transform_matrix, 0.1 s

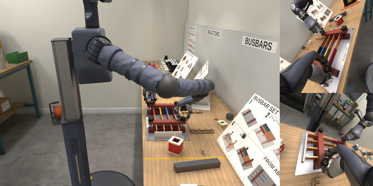R 483 -231 939, -1 -1 -100, -71 70 0, 20, tips 13 28 124, 25 63 126, 5 64 125, -10 40 60, -21 40 54. L 364 25 939, 0 1 -100, -59 80 1, 21, tips 17 -30 124, 23 -65 125, 6 -65 126, -10 -40 60, -21 -40 55. Base. Camera 22 -1133 1464, 22 91 -36, 97 -24 -1
right matrix: -0.702 -0.712 -0.006 0.483 -0.712 0.702 -0.007 -0.231 0.009 -0.001 -1.000 0.939; gripper: 0.020; thumb: 0.013 0.028 0.124; index: 0.025 0.063 0.126; middle: 0.005 0.064 0.125; ring: -0.010 0.040 0.060; little: -0.021 0.040 0.054
left matrix: -0.804 -0.594 -0.004 0.364 -0.594 0.804 0.007 0.025 -0.001 0.008 -1.000 0.939; gripper: 0.021; thumb: 0.017 -0.030 0.124; index: 0.023 -0.065 0.125; middle: 0.006 -0.065 0.126; ring: -0.010 -0.040 0.060; little: -0.021 -0.040 0.055
base: 0.000 0.000 0.000

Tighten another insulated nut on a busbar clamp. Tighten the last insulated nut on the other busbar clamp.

right matrix: -0.939 -0.344 -0.001 0.482 -0.344 0.939 0.001 -0.232 0.000 0.001 -1.000 0.939; gripper: 0.005; thumb: 0.017 0.045 0.119; index: 0.022 0.054 0.123; middle: 0.005 0.056 0.122; ring: -0.010 0.040 0.059; little: -0.021 0.040 0.053
left matrix: -0.974 -0.228 -0.007 0.365 -0.228 0.974 0.003 0.025 0.006 0.005 -1.000 0.939; gripper: 0.005; thumb: 0.015 -0.043 0.120; index: 0.022 -0.059 0.124; middle: 0.006 -0.058 0.123; ring: -0.010 -0.040 0.059; little: -0.021 -0.040 0.053
